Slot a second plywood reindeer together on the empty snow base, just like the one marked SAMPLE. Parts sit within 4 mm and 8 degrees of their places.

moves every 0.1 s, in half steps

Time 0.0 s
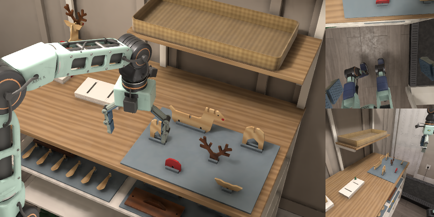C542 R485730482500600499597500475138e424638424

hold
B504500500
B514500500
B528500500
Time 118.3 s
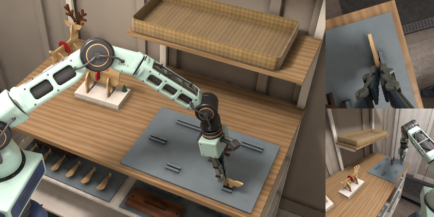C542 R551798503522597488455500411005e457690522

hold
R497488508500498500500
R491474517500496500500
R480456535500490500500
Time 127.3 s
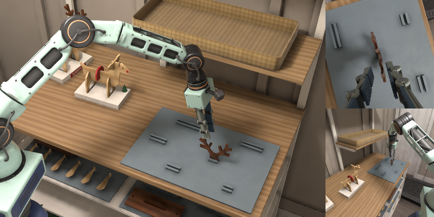C542 R541778536522597488454499411028e443680536

R498520500
R498540500
R498554500
R498560500
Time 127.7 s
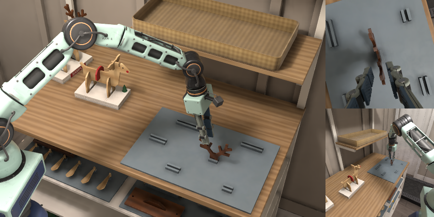C542 R540784536522597488454499411028e444683537

R500558500
R500544500
R500528500
R500512500
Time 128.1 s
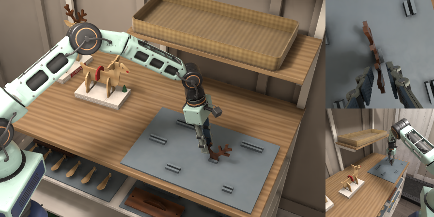C542 R540796536522597488454499411028e446688538

hold
hold
R498498500500500500472
hold
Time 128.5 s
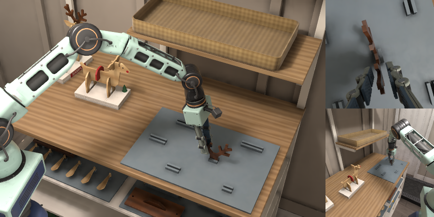C542 R540796536522597488454499411026e446688538

R500500500
hold
hold
hold
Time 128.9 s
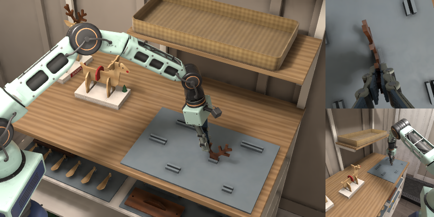C542 R540796536522597488454499411005e446688538

R500500500
R500494500
R500488500
R500480500
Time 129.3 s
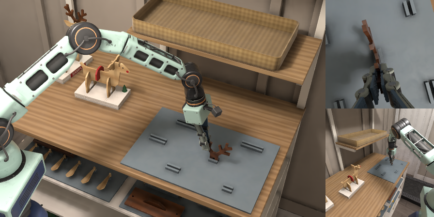C542 R540794536522597488454499411005e446687538

R500478500
R500480500
R502486500
hold
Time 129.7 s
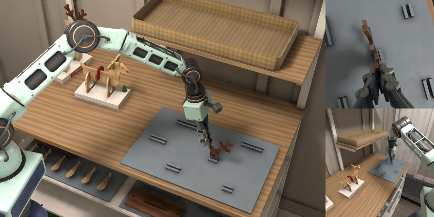C542 R540791536522597488454499411005e445686537

R500498500
hold
hold
R489492504500498500500
R474482510500492500500
